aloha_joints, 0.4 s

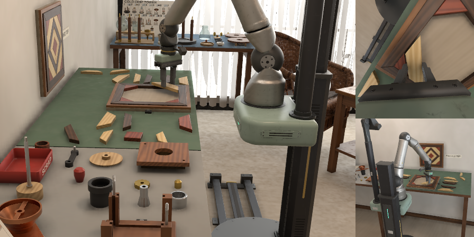R joints 8 22 -23 125 14 37 4, 394 -193 52, 0 1 -100, 71 70 0, 38. Torso joints 453. Base. Camera 370 1724 569, -1 -94 -33, -100 0 3
[0.144, 0.376, -0.408, 2.177, 0.251, 0.639, 0.064, 0.35, 0.453, 0.000, 0.000, 0.000]

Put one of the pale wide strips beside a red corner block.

[0.149, 0.375, -0.408, 2.174, 0.247, 0.640, 0.052, 0.26, 0.453, 0.000, 0.000, 0.000]
